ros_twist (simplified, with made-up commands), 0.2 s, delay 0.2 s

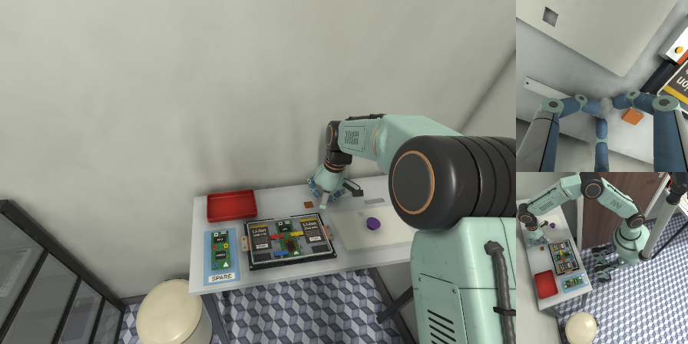R 574 47 803, -1 2 -100, -23 97 2, 25, tips 0 -11 132, 22 12 133, -22 12 132. Base. Camera 69 217 1390, 73 6 -68, 8 -100 0

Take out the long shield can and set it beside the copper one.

twist: {linear: {x: 0.000, y: 0.000, z: 0.000}, angular: {x: 0.00, y: 0.00, z: 0.00}}
gripper: {position: 0.033}
thumb: {thumb_x: 0.000, thumb_y: -0.030, thumb_z: 0.001}
index: {index_x: 0.025, index_y: 0.010, index_z: 0.000}
middle: {middle_x: -0.025, middle_y: 0.010, middle_z: 0.000}
cmd_vel: {linear: {x: 0.000, y: 0.000}, angular: {z: 0.00}}
